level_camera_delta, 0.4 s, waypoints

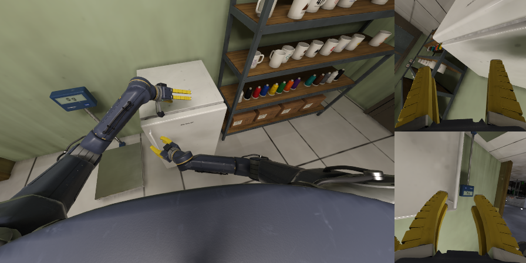R -230 690 358, -73 38 57, -62 0 -79, 55. L -89 500 542, 59 62 51, -80 48 35, 110. Camera 1471, 0 84 54, 100 0 0

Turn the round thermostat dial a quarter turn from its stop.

R528488466500499501555 L501500500499501500500
